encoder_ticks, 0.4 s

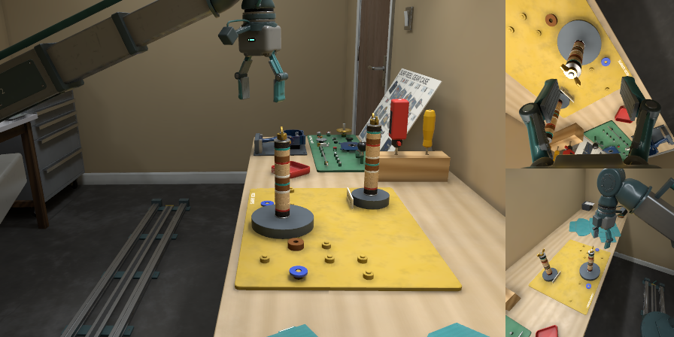R joints 20 112 144 144 0 -111 123, 705 -237 293, 1 0 -100, -61 79 -1, 74. Torso joints 554. Base. Camera 448 -1092 424, 25 92 -30, 96 -27 -3
2273,3319,144,144,2046,782,3444,74,554,0,0,2048

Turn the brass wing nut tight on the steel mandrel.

2274,3349,126,126,2046,750,3444,96,554,0,0,2048
